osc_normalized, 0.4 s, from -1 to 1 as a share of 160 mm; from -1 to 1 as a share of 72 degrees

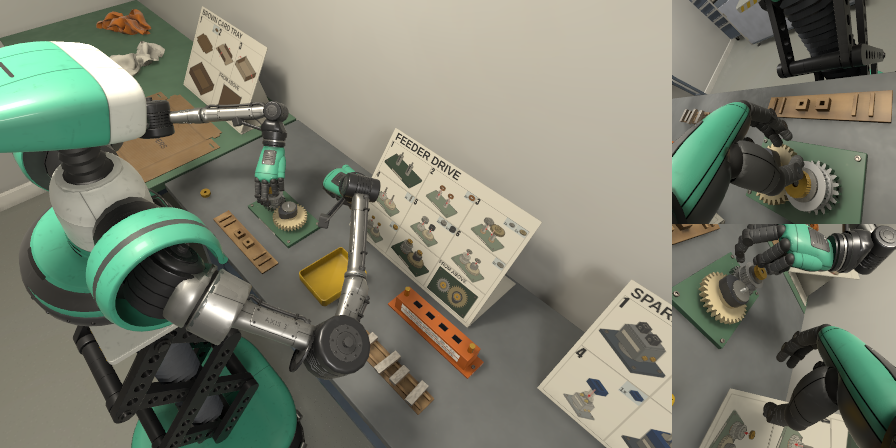R 497 -93 141, 41 11 -90, -3 99 10, 52, tips 14 13 125, 24 80 126, 6 80 125, -10 40 66, -21 39 59. L 388 95 90, 0 -1 -100, 77 64 -1, 25, tips 25 -35 121, 24 -75 125, 7 -75 125, -10 -40 66, -21 -39 60. Base. Camera -29 -687 938, 43 51 -75, 76 -65 0

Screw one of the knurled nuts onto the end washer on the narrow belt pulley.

[-0.002, 0.000, 0.001, 0.000, 0.000, 0.000, -0.07, 0.000, 0.000, 0.000, 0.000, 0.000, 0.000, 0.000, 0.000, 0.000, 0.000, 0.000, 0.000, 0.000, 0.000, 0.000, 0.087, 0.068, 0.003, 0.000, -0.001, 0.027, -0.51, -0.045, 0.047, -0.015, 0.000, 0.000, 0.000, 0.000, 0.000, 0.000, 0.000, 0.000, 0.000, 0.000, 0.000, 0.000, 0.000, 0.000, 0.000]
